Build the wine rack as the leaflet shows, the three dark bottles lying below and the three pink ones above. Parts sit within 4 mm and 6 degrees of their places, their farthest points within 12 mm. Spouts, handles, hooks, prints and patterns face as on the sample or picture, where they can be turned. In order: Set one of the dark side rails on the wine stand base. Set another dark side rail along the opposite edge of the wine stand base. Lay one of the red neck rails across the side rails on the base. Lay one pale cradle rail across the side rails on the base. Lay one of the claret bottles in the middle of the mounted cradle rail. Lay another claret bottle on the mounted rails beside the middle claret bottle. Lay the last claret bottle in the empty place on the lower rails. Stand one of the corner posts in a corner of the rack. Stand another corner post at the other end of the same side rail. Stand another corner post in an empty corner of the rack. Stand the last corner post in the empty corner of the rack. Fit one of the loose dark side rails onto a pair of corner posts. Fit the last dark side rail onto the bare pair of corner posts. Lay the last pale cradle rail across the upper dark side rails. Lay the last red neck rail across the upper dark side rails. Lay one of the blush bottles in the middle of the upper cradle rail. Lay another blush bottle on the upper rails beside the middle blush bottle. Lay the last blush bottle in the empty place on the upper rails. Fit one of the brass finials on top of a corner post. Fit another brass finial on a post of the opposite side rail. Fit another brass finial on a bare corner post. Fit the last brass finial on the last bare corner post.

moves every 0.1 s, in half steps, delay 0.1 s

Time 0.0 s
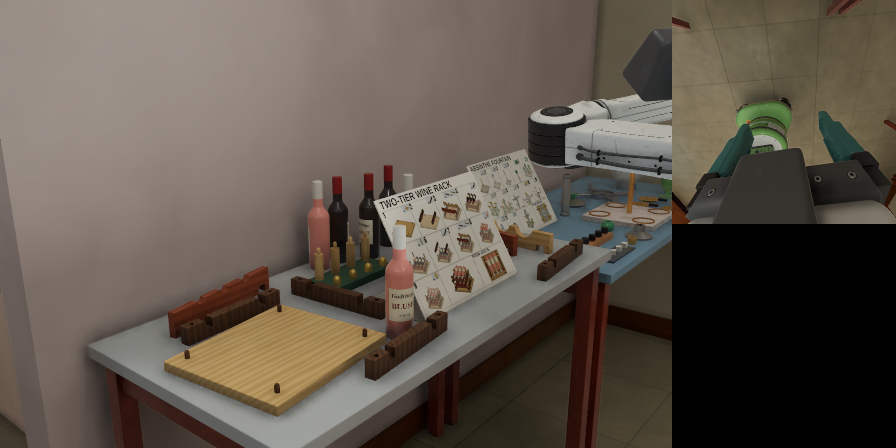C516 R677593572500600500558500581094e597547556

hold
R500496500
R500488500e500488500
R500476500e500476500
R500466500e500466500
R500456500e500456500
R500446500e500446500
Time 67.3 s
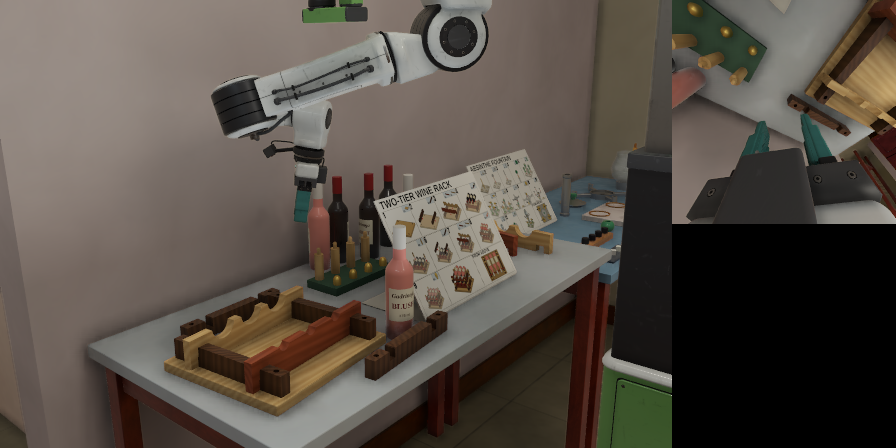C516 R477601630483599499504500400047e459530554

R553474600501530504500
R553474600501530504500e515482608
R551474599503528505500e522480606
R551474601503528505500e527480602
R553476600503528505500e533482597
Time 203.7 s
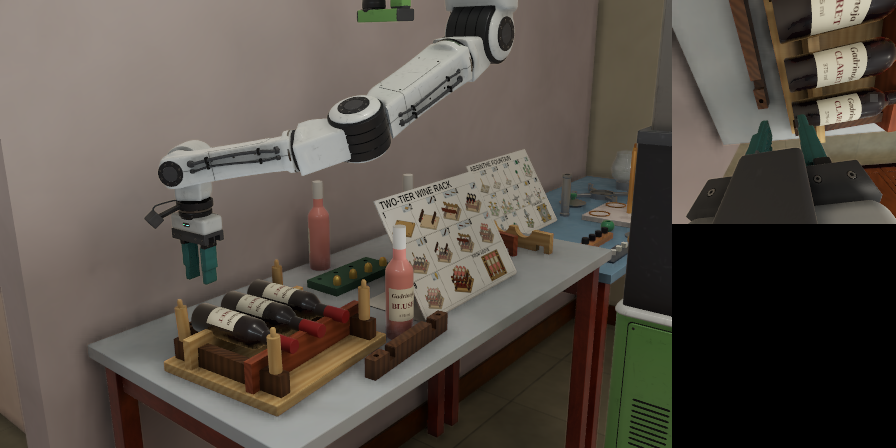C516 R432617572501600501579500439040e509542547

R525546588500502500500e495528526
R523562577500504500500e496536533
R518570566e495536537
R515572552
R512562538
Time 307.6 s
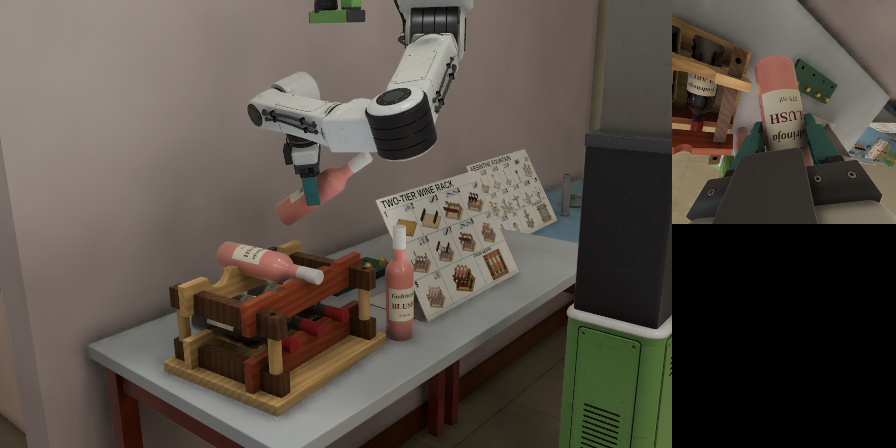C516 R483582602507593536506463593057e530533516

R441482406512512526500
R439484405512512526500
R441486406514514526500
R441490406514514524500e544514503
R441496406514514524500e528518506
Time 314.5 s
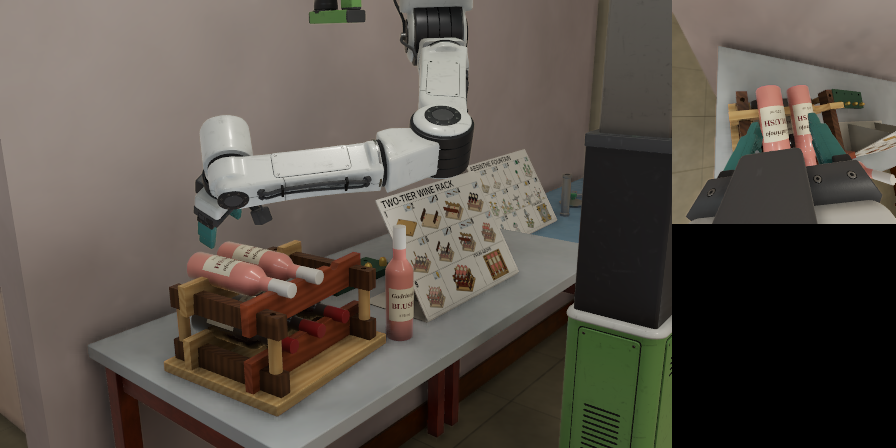C516 R446583544480574565552452571067e540542518

B491496500
R502500501 B481492500
B471487500
B462483500
B455480500
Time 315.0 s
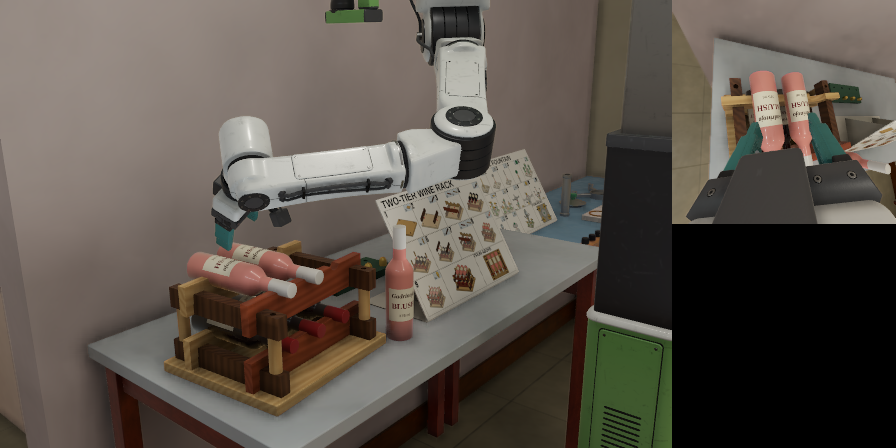C516 R459583540480574565552452571067e552542514

B449477500
B444475500
B441473500
B440473500
B440473501
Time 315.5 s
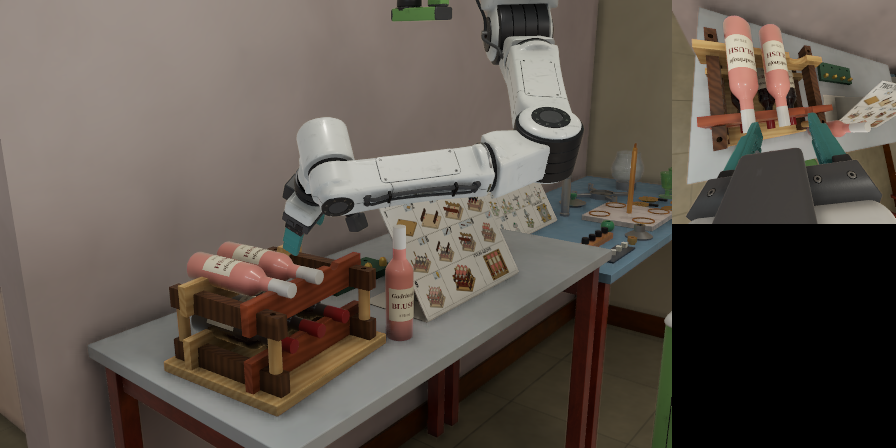C516 R487583531480574565552452571067e577542506

B442474501
B447476500
B453479500
B460482500
B468486500
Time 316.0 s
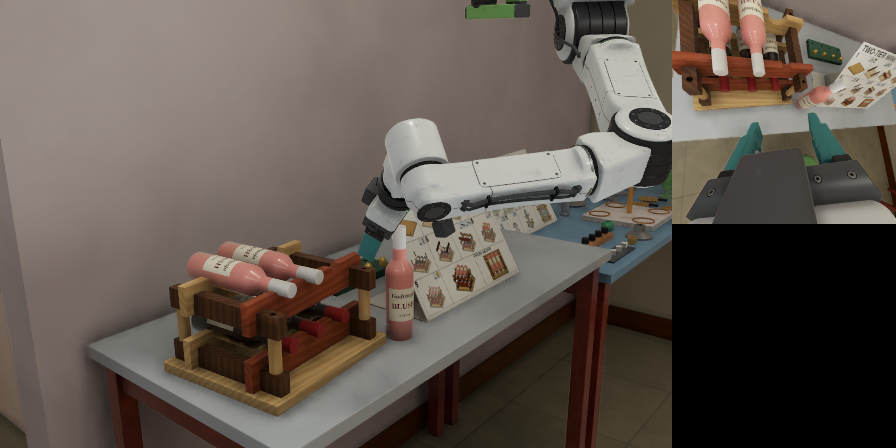C516 R519583521480573565551452571067e613542495

B477490500
B487494500
hold
hold
hold
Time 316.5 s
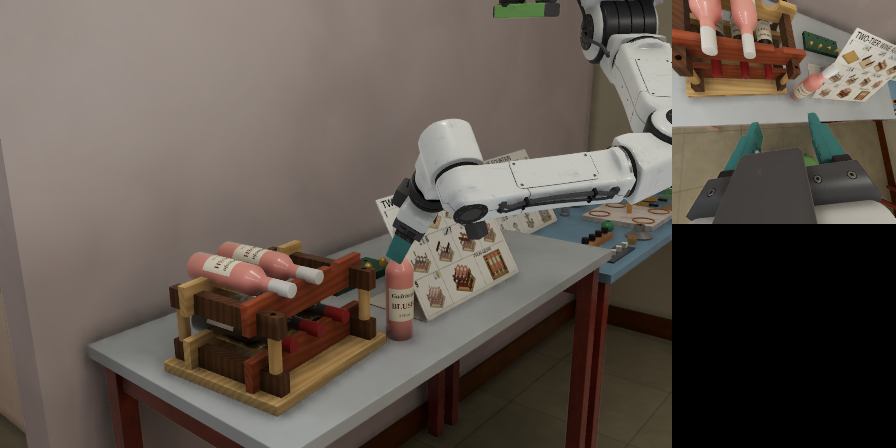C516 R526583519480574565551452571067e620542493

hold
R501502503499496497513
R500504504497492497500
R502508507496488494500
R501512509495482492500
R501516513492476486500
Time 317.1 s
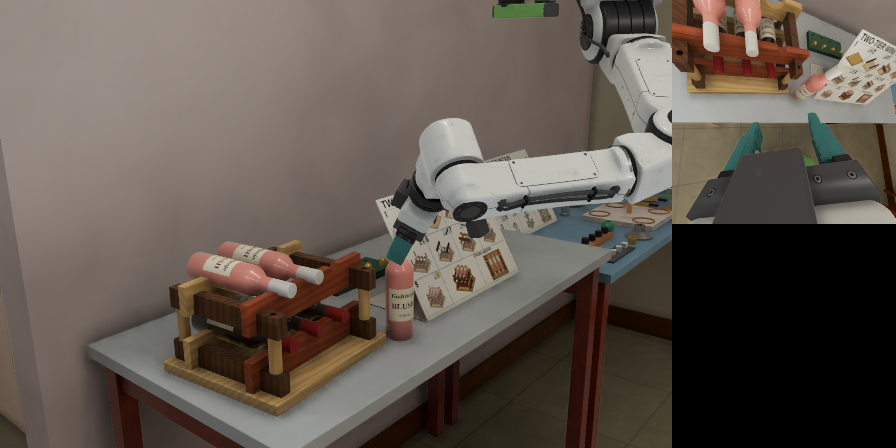C516 R526584520478576562545452575067e622542493

R503518516491470484500
R502520518490468481500
R502520518490468479500e503484492
R504522518492468480500e499480491
R506522517492468480500e496484494
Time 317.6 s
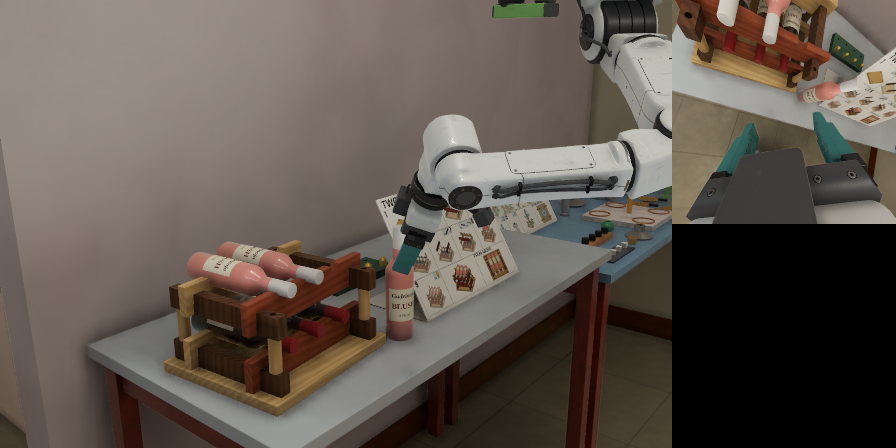C516 R527590525476584548515454587080e623539492

R506520517493468478500e493488495
R506520519495468479500e484488496
R505522521498468478500
R505520521498468478500
R505520521498468478500
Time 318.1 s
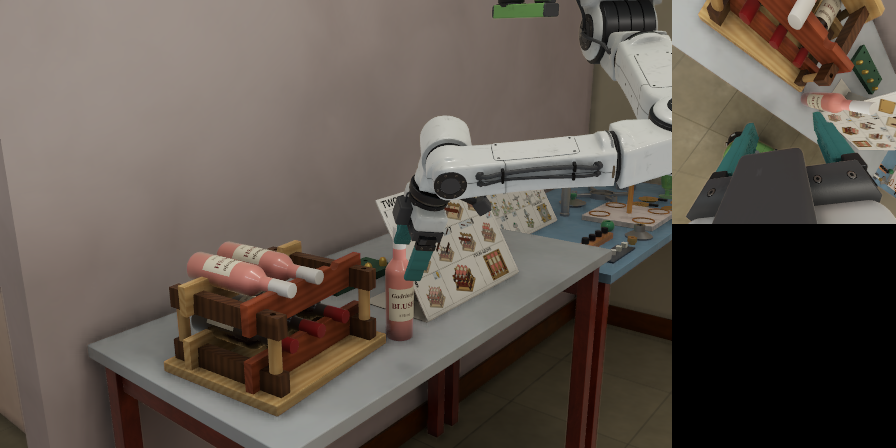C516 R528595530480590538481458589080e620537491

R505520521499468478500
R507520522502468477500
R509520522503470475500
R507520522505470476500
R506520524506468479500
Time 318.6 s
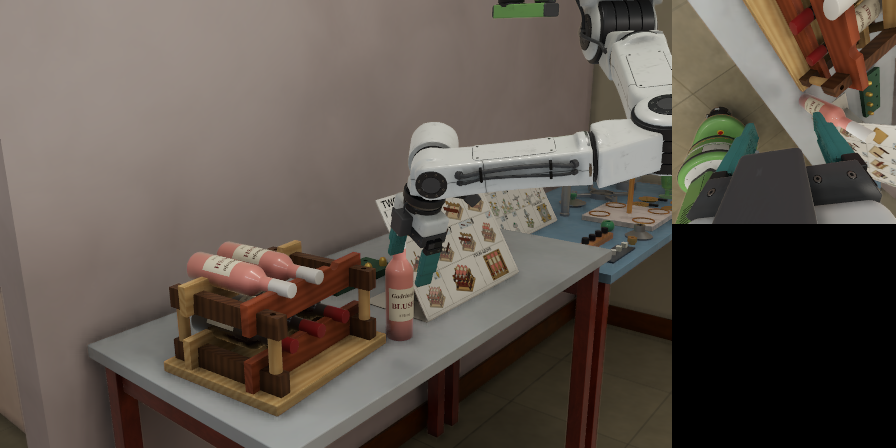C516 R530601535489593534449466579080e614537492

R507520526506468479500e481506506
R507520526508470477500
R506520525510470478500
R506520525510470478500
R506520525511470481500
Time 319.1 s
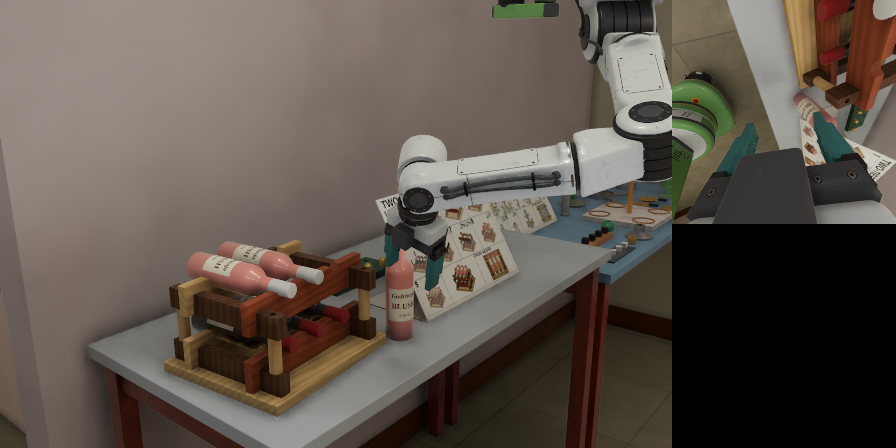C516 R531606542498592539423474558080e610541494

R505520527513470481500
R506520530515470482500
R504520529517470483500
R505520527519470483500
R504520529519470483500e512530515
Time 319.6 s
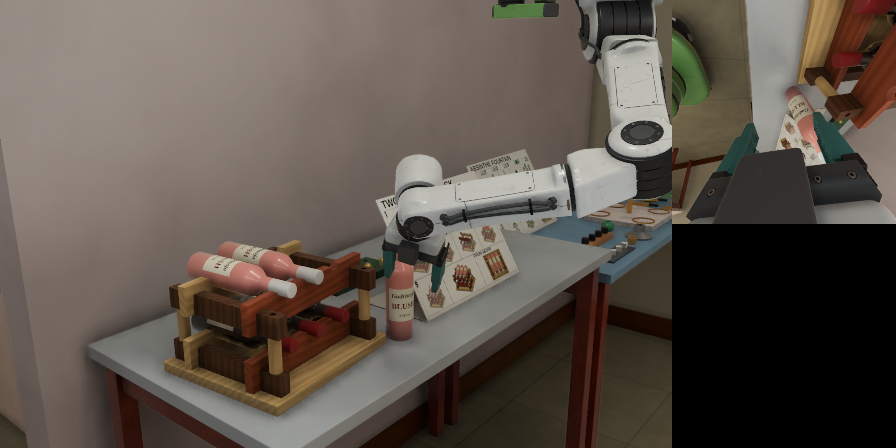C516 R532612549501586551407482532080e611549498

R504518529520470486500
R502518529520470486500
R502518529521470489500
R502520530522470491500
R502518530524470494500
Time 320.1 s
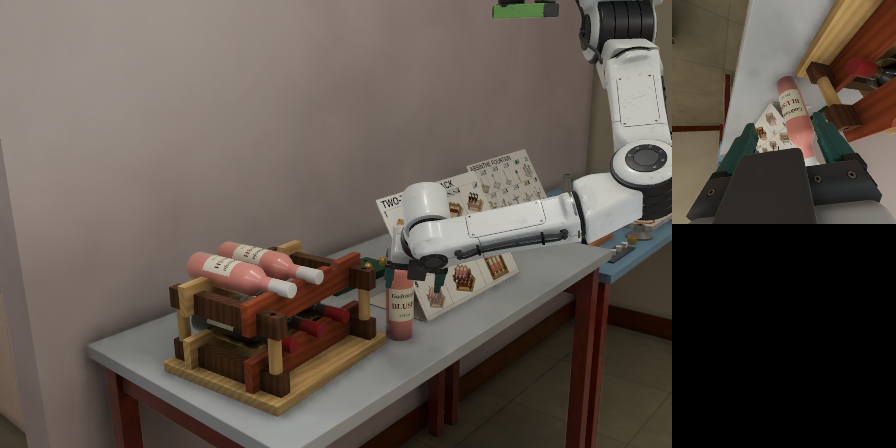C516 R533617557495576565400491503080e617559504

R500518530524472494500
R500518530525472494500
R500518530525472496500
R497516525522474499500
R499512521517480500500
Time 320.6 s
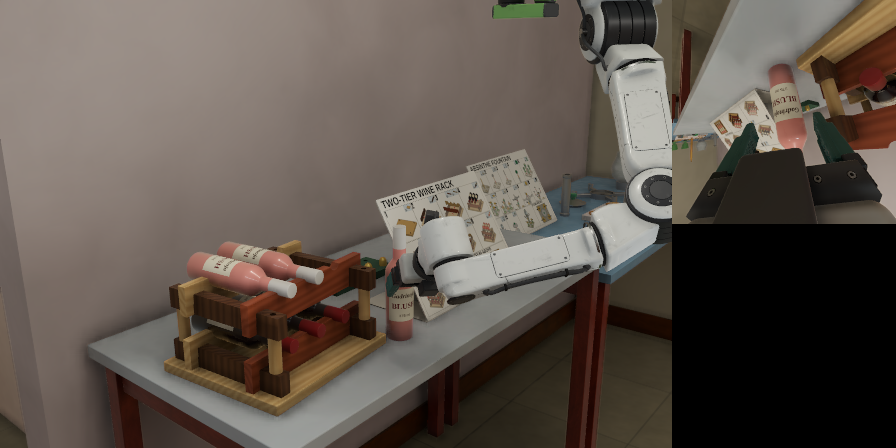C516 R533621564482562576402498478080e625569512

R499508515513486500500
R499504508508492501500
Re506502502
R501502503500498500500
hold
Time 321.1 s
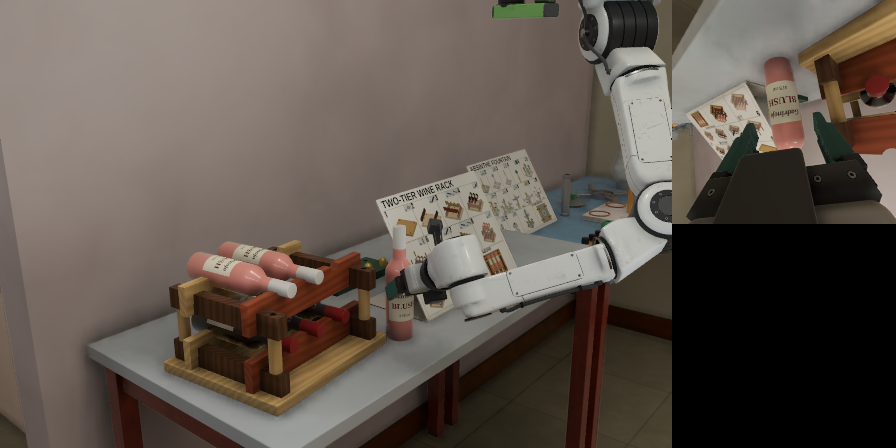C516 R533623567472554580406500467080e630574517

hold
hold
R496502505500502500500
R494504511500504500500
R492512523500504500500
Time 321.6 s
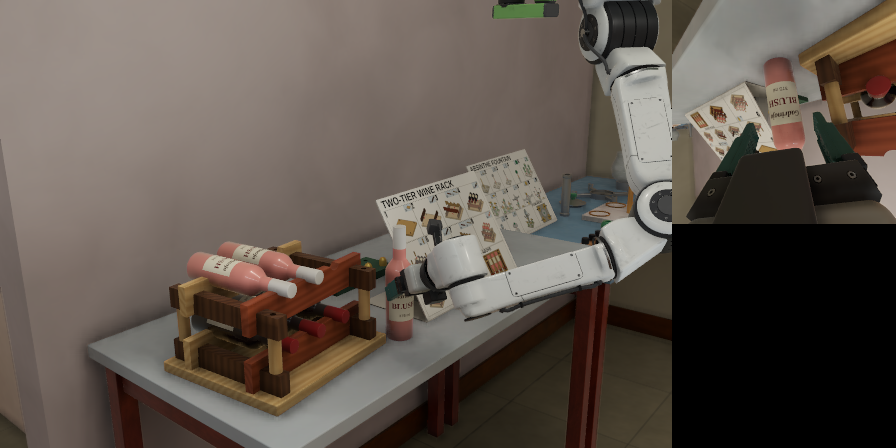C516 R532624568473554580405500468080e629575518

R489518530
R487524536500502500500
R487524536
R490520533
R494516528
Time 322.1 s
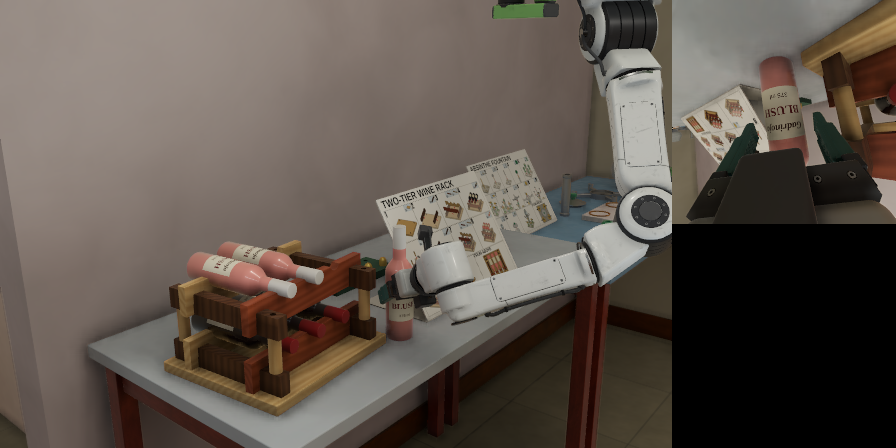C516 R529629577474554580405500469080e624578522

R496512518
R497506509
R499502504
hold
hold
hold
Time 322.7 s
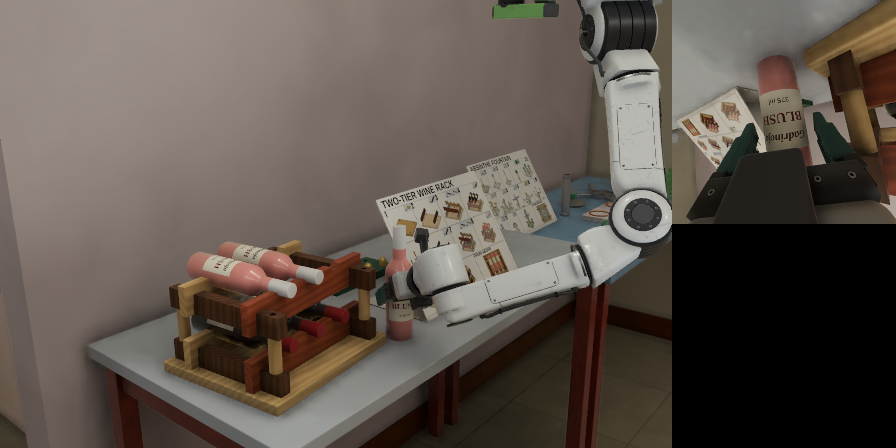C516 R529631579474554580405500469080e623579523

R500500500499500502460
R500500500499500502460
R500500500500500500460
hold
hold
R500498500500500500460
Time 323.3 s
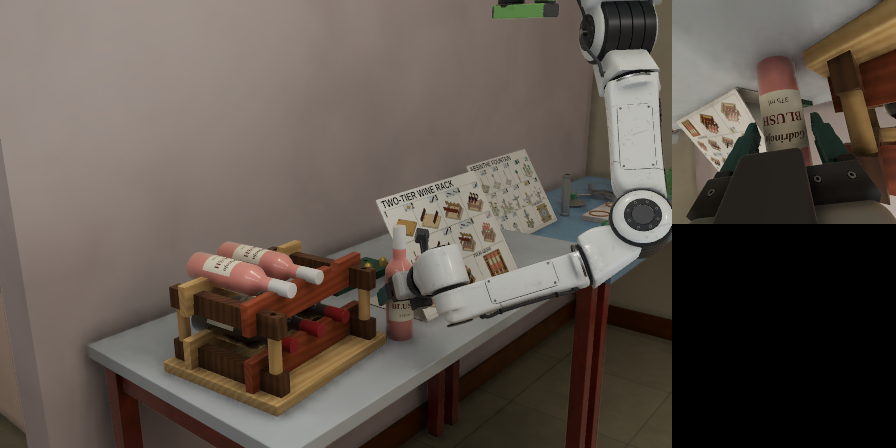C516 R528631579474554580405500469064e623579523

R500498500500500500460
R500498500500500500460
R500498500500500500490
R500498500500500500490
R500498500500500500490
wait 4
R500488500
R500474500500502500500
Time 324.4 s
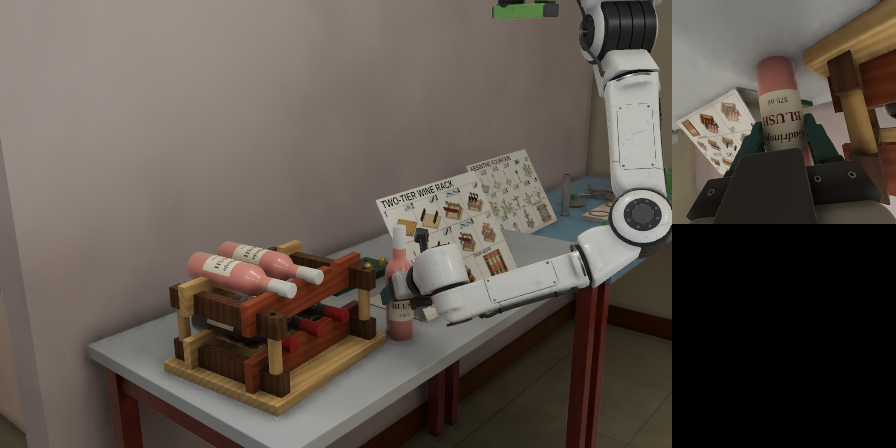C516 R528631579474554580405500469057e623579523

R498452499498504499500
R498430499498506499500e490470464
R496410499496510500500e481458453
R494396500494512500500e468448448
R491390501492516499500
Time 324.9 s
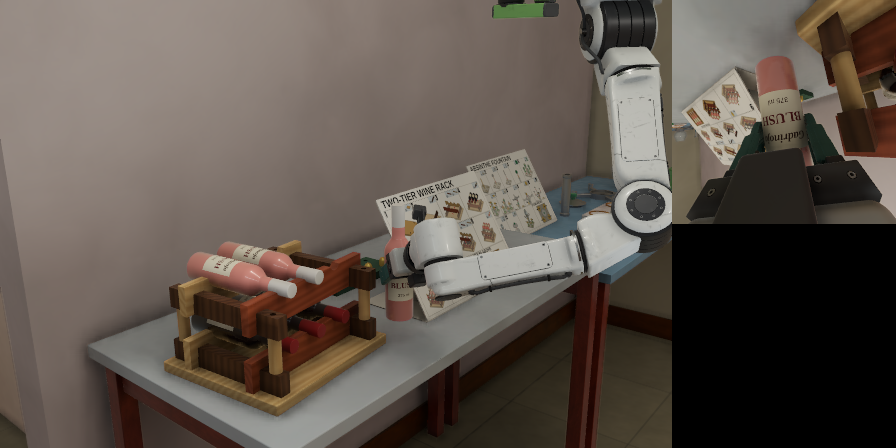C516 R528615579479557579403500475057e619570513

R489388500490520498500
R488392498488524498500
R485398499485526499500e422420458
R484414498483528500500
R482428498483528500500
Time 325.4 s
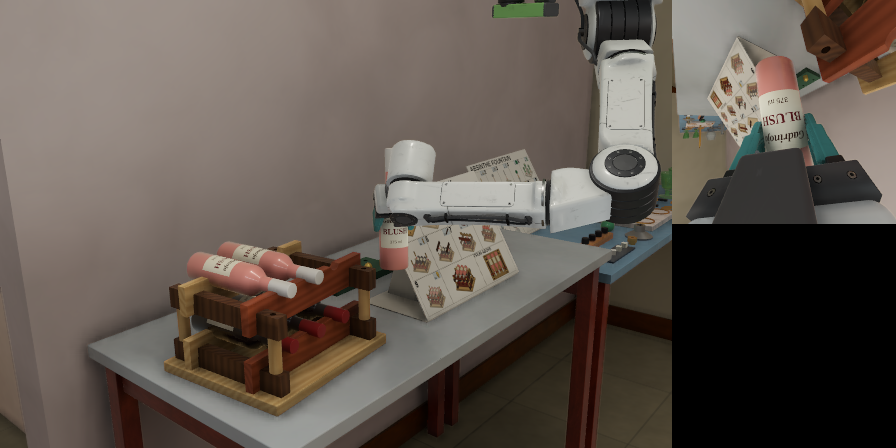C516 R525588579496567574400500495057e601551502

R482448498483530500500
R480466497480532501500
R478480496480532503500
R479490494479532505500
R479496494480534508500
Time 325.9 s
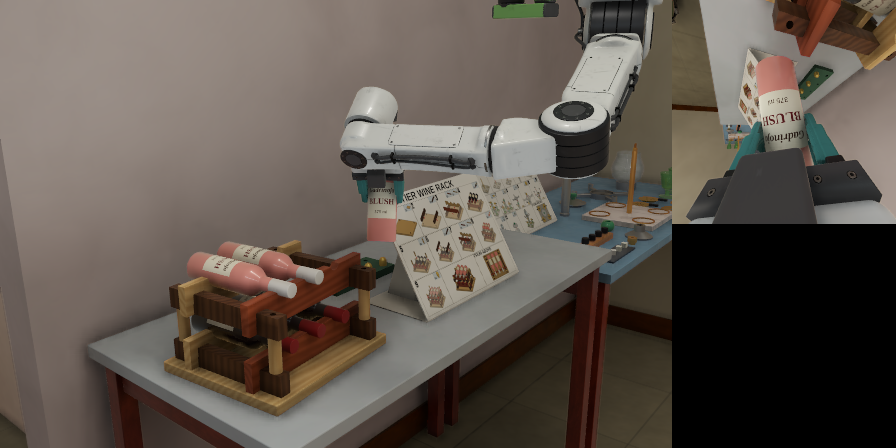C516 R519578578514579560403500523057e582536503

R478498496480534508500e441452521
R476498495482532508500e447458523
R477500494482532508500e451460524
R477500494481532510500
R474500495483532513500
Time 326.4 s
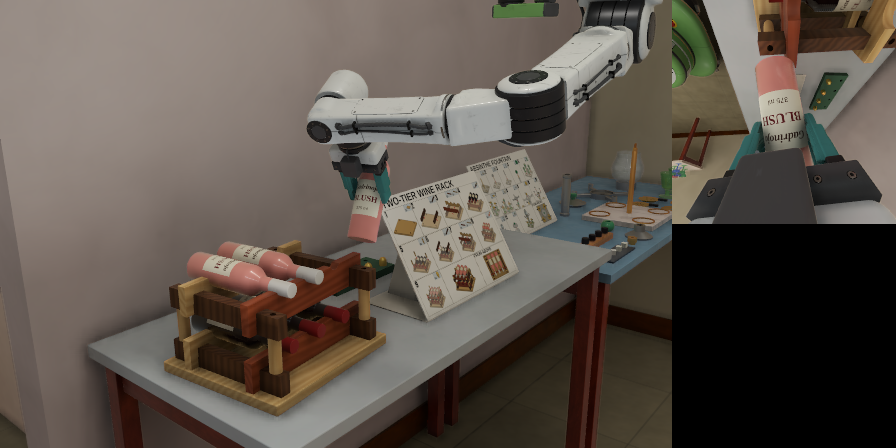C516 R513578577523589539414500551057e568525509

R474502495484532513500
R474502495484534513500
R474502495484534513500
R472500496486532514500
R472502496486532516500e476470519
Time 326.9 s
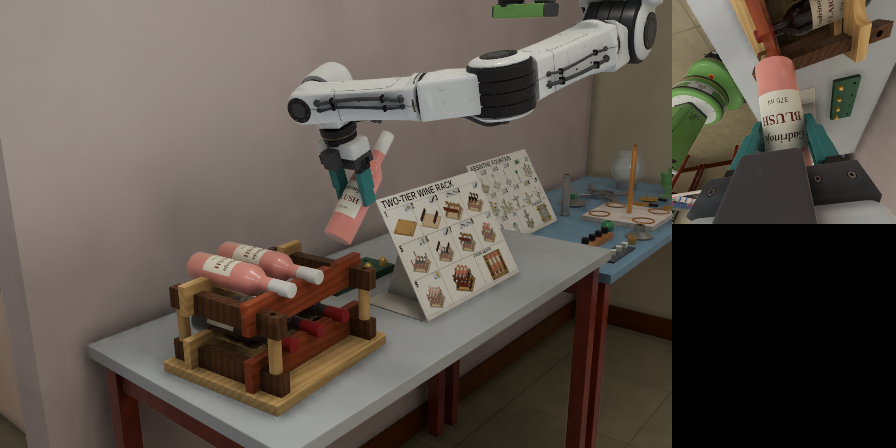C516 R506580576520596519433499574057e560519516

R472502496487532517500
R473500499489534517500
R471500498489532517500e489498513
R471500498491532520500e495510509
R471502498492532521500
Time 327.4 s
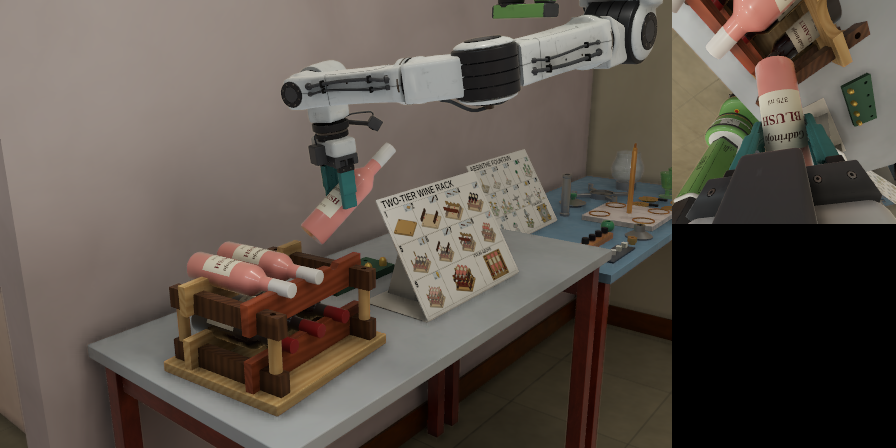C516 R499581575508600504458500591057e556516519

R469500497493532519500
R468500499493534519500
R470500502495534519500
R470500502498532523500
R470500502499532521500
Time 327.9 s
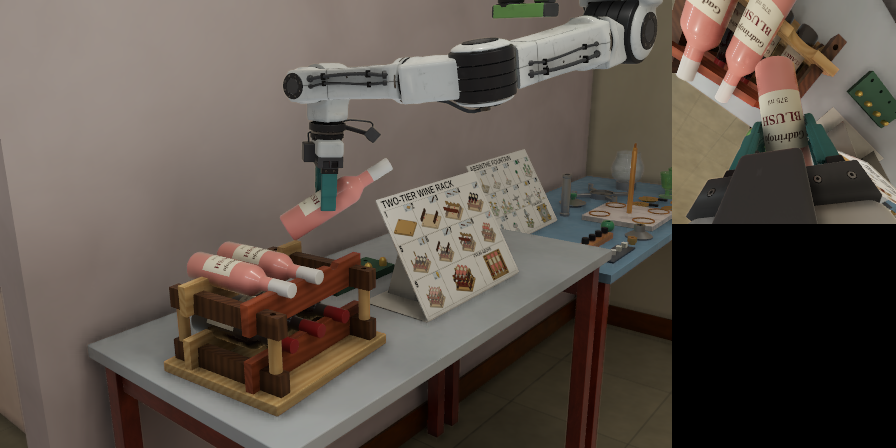C516 R491582575491600499487500599057e556516519

R470502502499532521500e508498490
R471504504501532522500e508500490
R471506504502532522500
R471510504503534520500
R471514504503532520500
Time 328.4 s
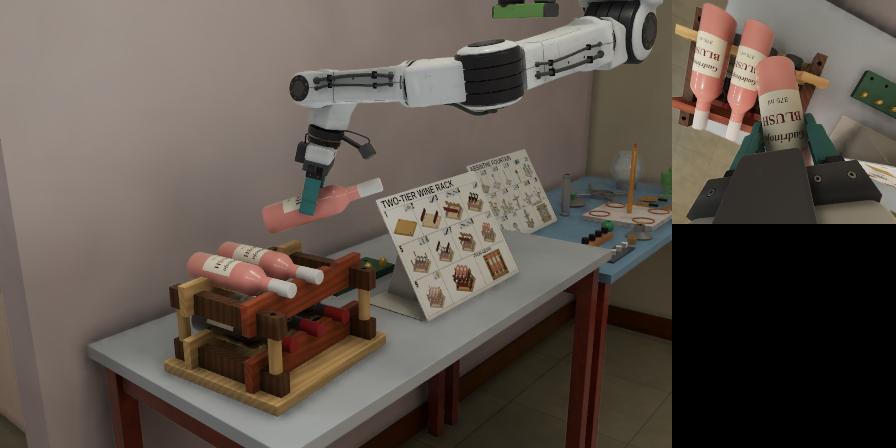C516 R482584576472596505517499599057e559518516

R471524504505532521500
R472534507508532520500
R473544505508532518500
R475548506508530518500
R477546504508528518500e516548504
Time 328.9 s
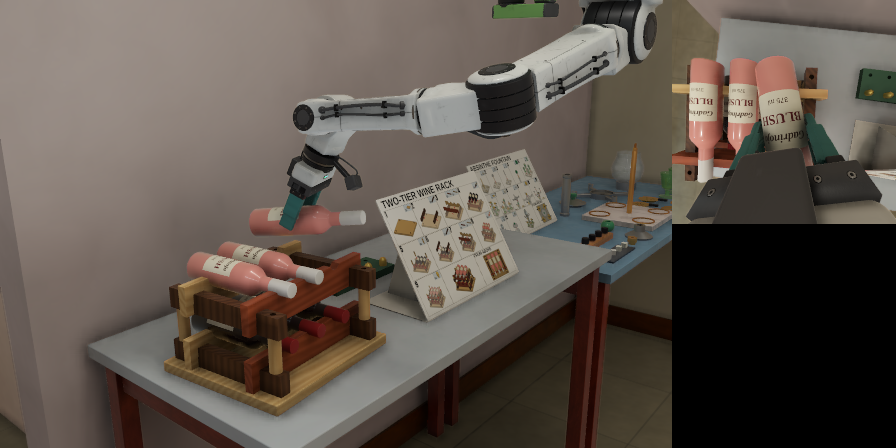C516 R475593577460589521545500589057e564530515

R482540504508522514500
R489528502505516508500
R492516504504510506500
hold
R500500500
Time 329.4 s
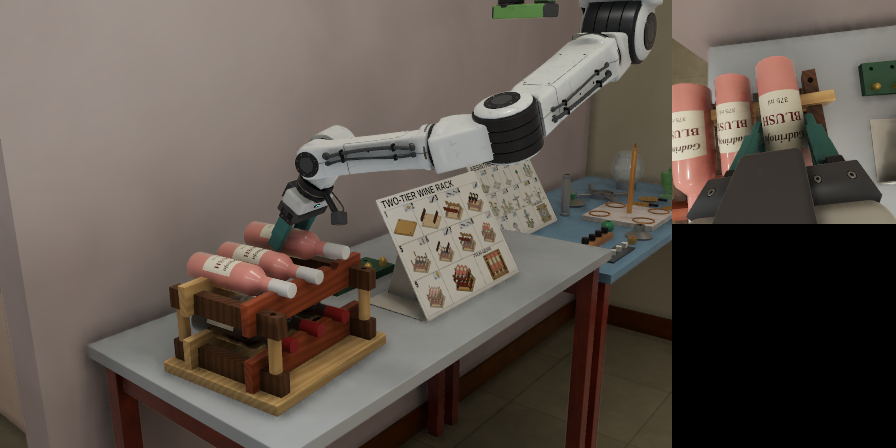C516 R471601578456584532559500581057e566538517

hold
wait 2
R502500501
R502504501
R499510502
R499514502
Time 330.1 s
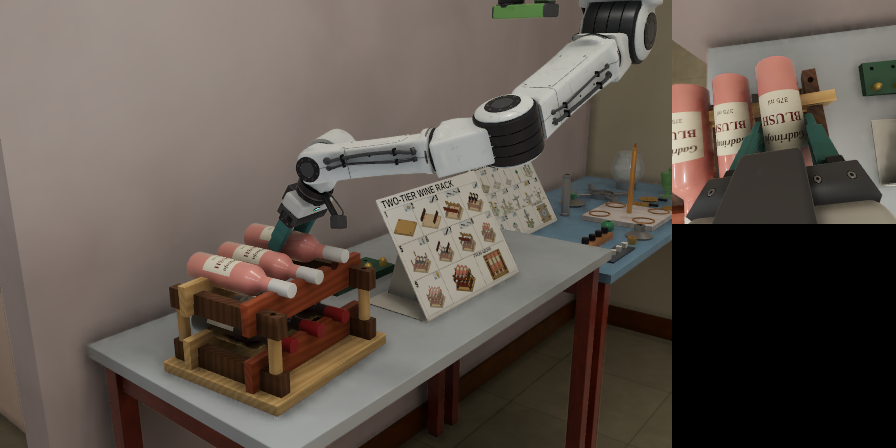C516 R471603578456584532559500581057e566538517

R502516501
R503516499
R501512498
R500508500
hold
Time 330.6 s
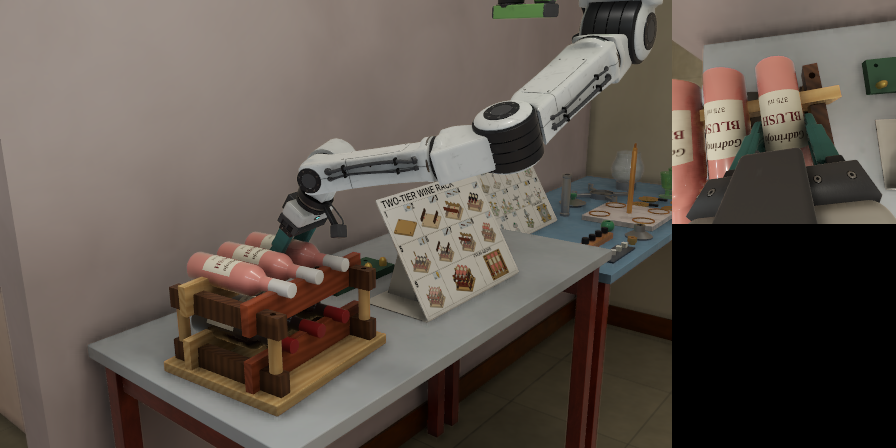C516 R471607578456584532559500581057e566541519

hold
R499502502500500500510
R499502502500500500506
hold
hold
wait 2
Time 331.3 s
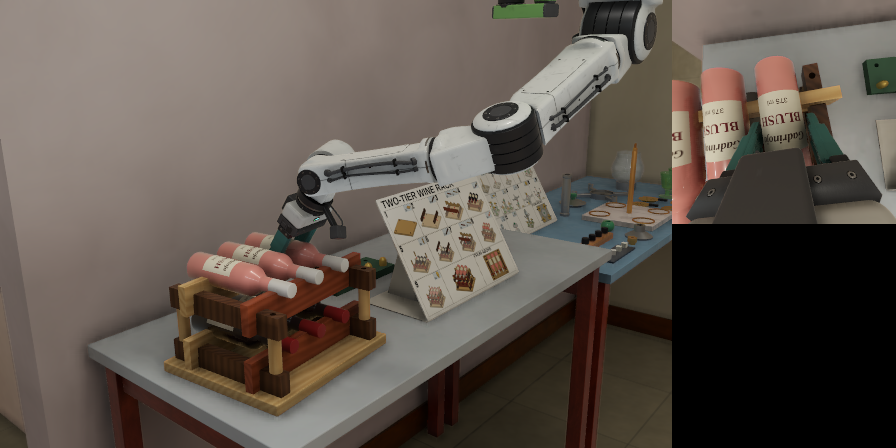C516 R471607579456584532559500581063e566541519

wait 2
R503488499
R503474499
R500454500e496470488
R500438500e493458485
R502420505498502499500
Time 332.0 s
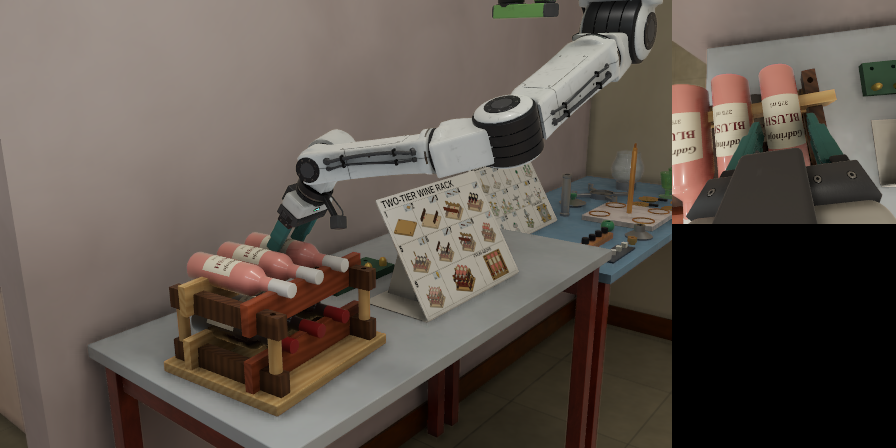C516 R471599579456584532559500581063e566536516

R506414513499504497500
R512424532496510494500
R521446553495514492500
R528472574491520490500e465466526
R534494587490524488500e454474543
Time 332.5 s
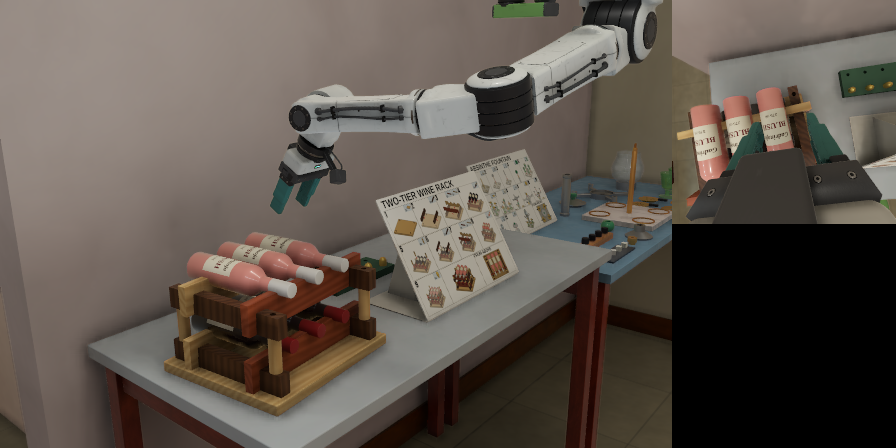C516 R475583589463587532566500575063e560525518

R539512597488528487500e452486555
R541524598486528486500e454494562
R540540595485526488500e456502569
R535550590487524489500e461510571
R532562580488522491500e467520571
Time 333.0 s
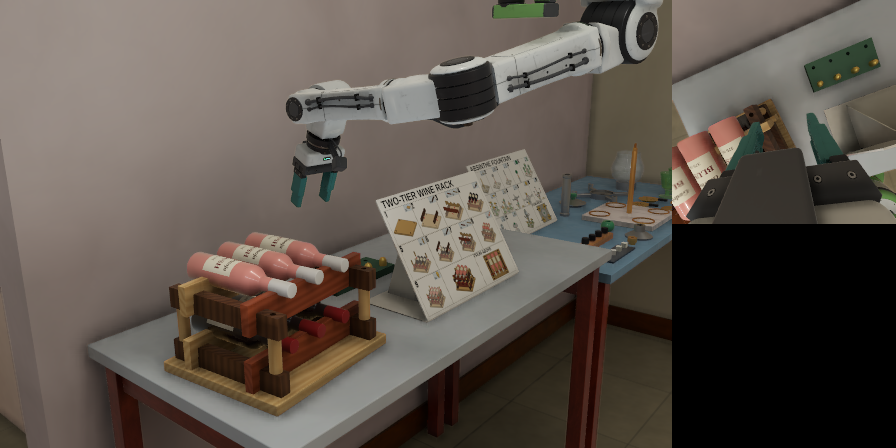C516 R484589611479594528581500559063e550523530

R530572570488520491500e474528571
R526582563489520494500e480534572
R524590558491518495500e487540570
R522594555491516495500e490540573
R522594555491514497500
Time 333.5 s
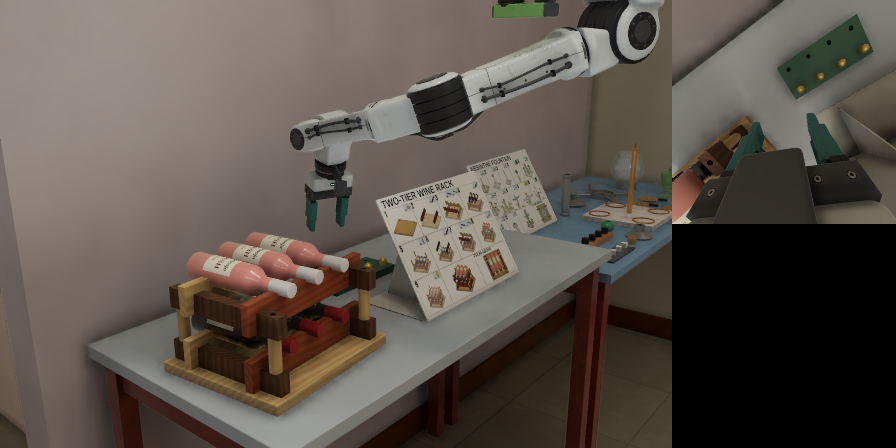C516 R491612630491597521591499542063e543533553

R519592552491514497500
R518592545492514497500
R515582535494510498500
R511566528494508500500
R506546517
